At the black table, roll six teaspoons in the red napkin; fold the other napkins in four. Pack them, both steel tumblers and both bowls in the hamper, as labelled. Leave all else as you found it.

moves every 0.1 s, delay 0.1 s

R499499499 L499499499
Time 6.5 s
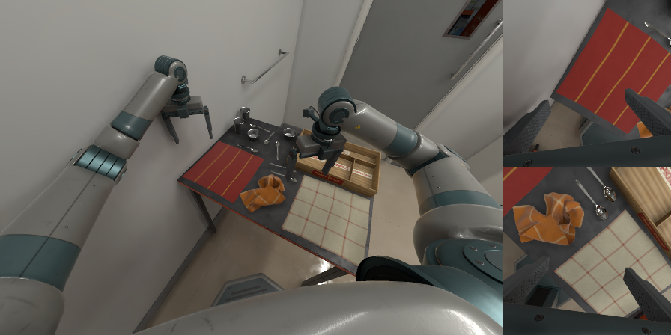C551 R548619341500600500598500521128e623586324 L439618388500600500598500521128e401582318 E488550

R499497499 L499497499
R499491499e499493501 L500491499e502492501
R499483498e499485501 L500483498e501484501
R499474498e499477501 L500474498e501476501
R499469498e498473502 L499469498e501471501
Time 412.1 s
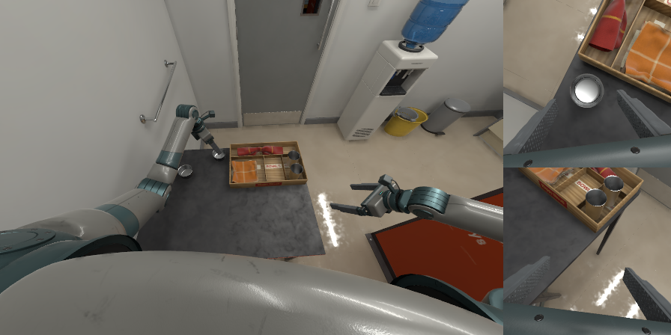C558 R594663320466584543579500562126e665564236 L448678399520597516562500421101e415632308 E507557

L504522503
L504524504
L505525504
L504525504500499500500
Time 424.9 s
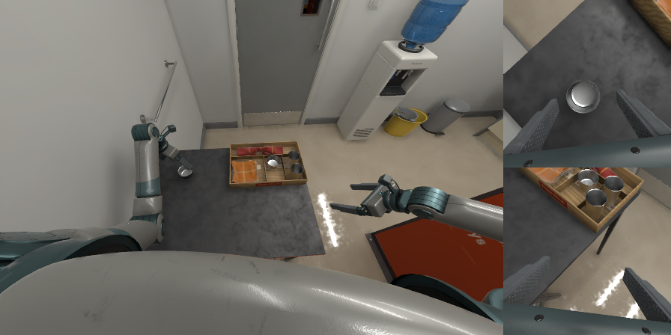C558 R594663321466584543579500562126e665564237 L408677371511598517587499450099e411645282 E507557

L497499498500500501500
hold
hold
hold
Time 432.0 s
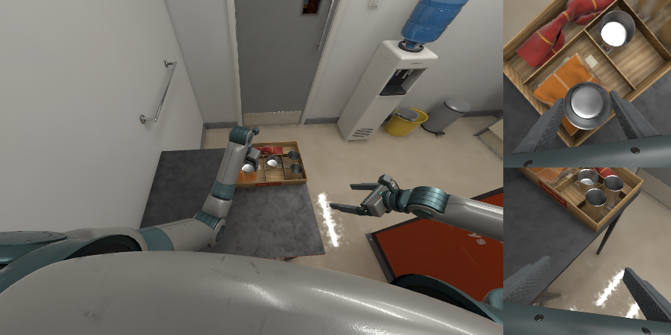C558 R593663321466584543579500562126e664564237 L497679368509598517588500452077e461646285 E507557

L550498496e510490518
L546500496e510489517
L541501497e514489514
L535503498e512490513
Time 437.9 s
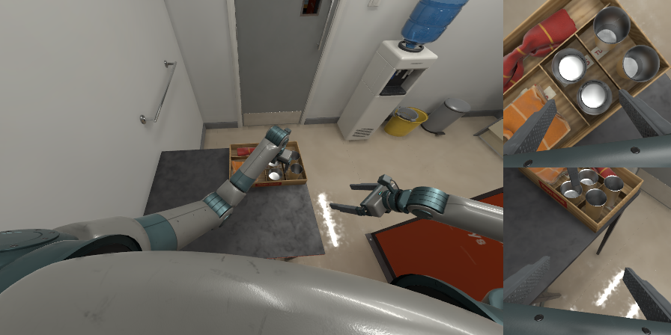C558 R593663321466584543579500562126e664564237 L527679369509598518589500454107e467639297 E507557

L470480510502488500500
L468481512502487499505
L468482511502487499500
L469482511501487499504
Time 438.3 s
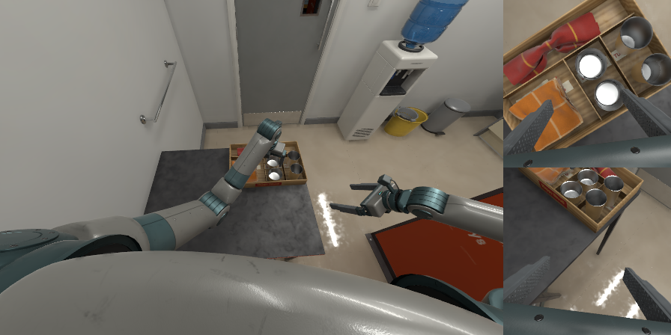C558 R593663321466584543579500562126e664564237 L518672373507598521594500467118e464639298 E507557

L471483510501488500500
L474485510501489500500
L477487508501490500500
L481489507501492500504
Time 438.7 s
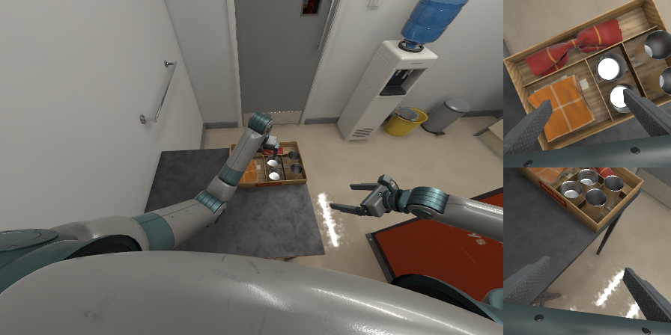C558 R593663321466584543579500562126e664564237 L509667376505597523598500480122e461639299 E507557

L485491505501494500500
L488493503501495500500
hold
L496497500
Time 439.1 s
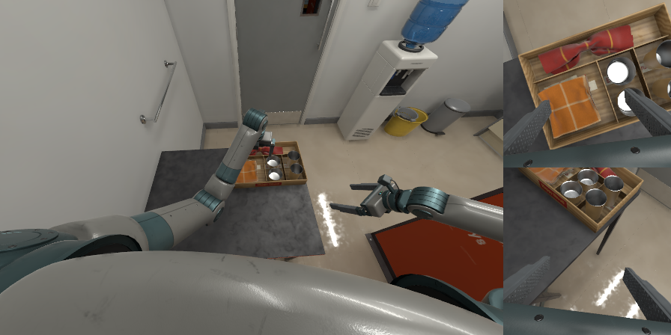C558 R593663321466584543579500562126e665564237 L504664378503597524599500488126e460639300 E507557

hold
hold
L497498494501499500500
L495498487503498500500
L493497477505496500500
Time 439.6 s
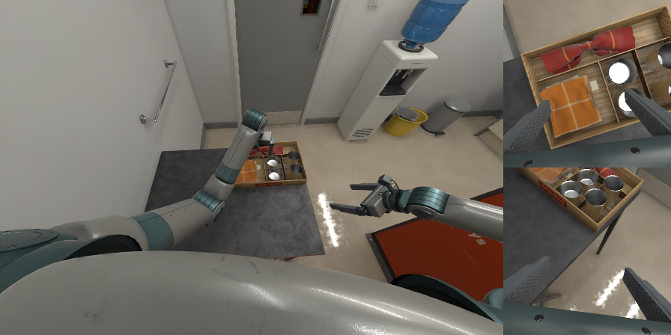C558 R593663320466584543579500562126e664564237 L503664378503597525599500489126e460639299 E507557

L491497470506495500500
L488495463507494500500
L486495458508493500500
L485495455509493500500e485520460
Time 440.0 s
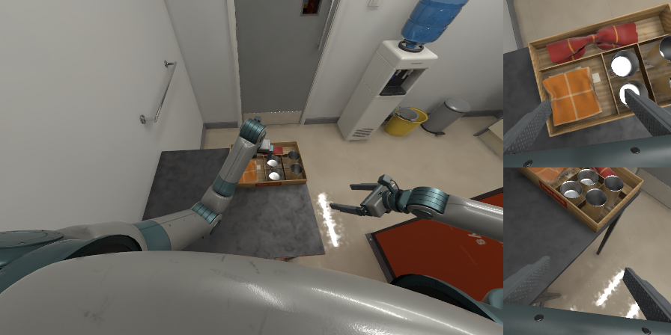C558 R593663321466584543579500562126e664564237 L500663368501595532600501495126e457644291 E507557

L485495454509492500500
L485496454509493499500
L486496453508493499500
L486498453508494499500
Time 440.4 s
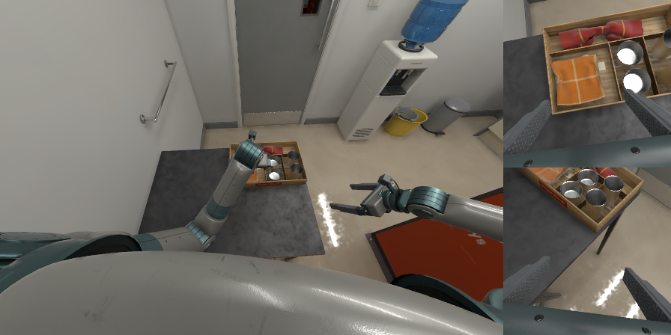C558 R593663321466584543579500562126e665564237 L496661353499591542600500503126e452650276 E507557

L486499454507495499500
L487501456507496499500e491509445
L488501459506497499500e502506438
L490501463505497499500e510503435
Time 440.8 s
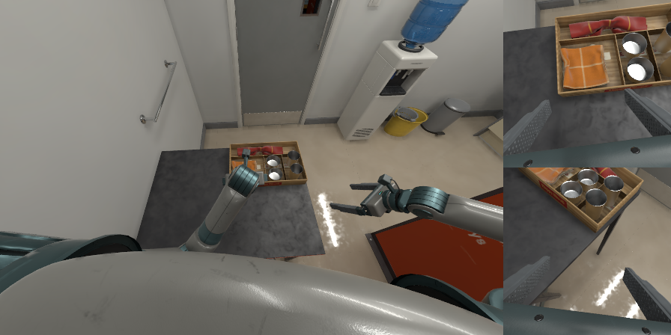C558 R593663321466584543579500562126e665564237 L492661338497587550600498509126e447655260 E507557

L490500468504497499500e512499438
L491500473504497499500e511497446
L492500477504498499500e505497457
L494500482e500498470
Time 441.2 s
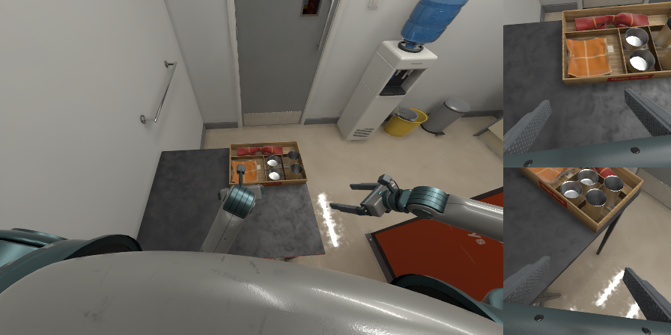C558 R593663321466584543579500562126e664564237 L489661328497584554599496512126e450655239 E507557

L496499487502499500500e496498481
L497500492e497498490
Le499499495
hold
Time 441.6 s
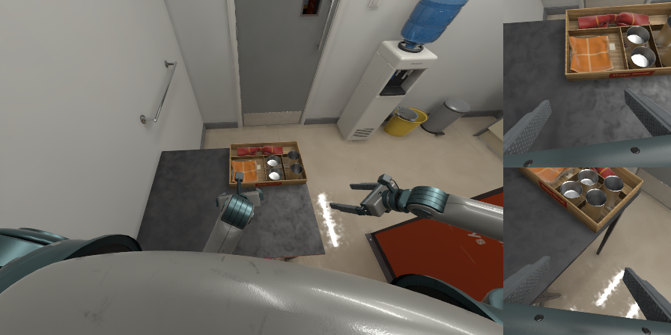C558 R593663321466584543579500562126e665564237 L488661323497583556599496513126e449654230 E507557

hold
hold
hold
hold
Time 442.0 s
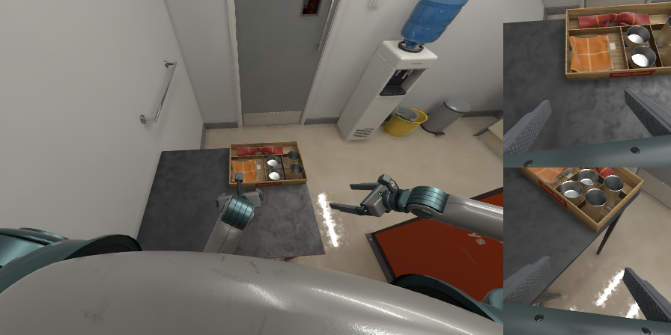C558 R593663321466584543579500562126e664564237 L488662323496583556599496513126e449654230 E507557

hold
hold
hold
hold
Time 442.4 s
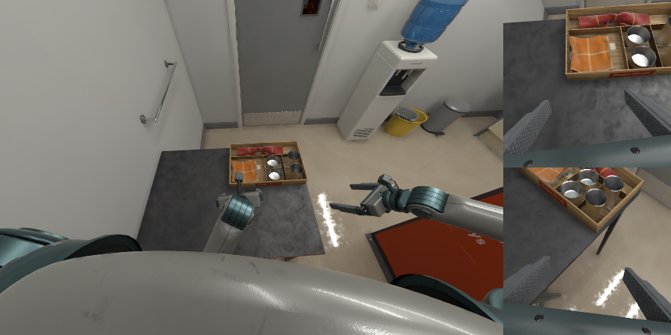C558 R593663321466584543579500562126e665564237 L488661323496583556599496513126e449654230 E507557

done
